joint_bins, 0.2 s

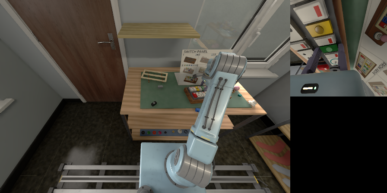R joints 23 48 -6 75 -13 68 33, 614 -278 76, 0 0 -100, 99 14 0, 47. Torso joints 413. Base. Camera 17 186 636, 64 1 -77, 2 -100 0

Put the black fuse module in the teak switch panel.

127 124 127 126 126 135 127 167 128 128 128 128
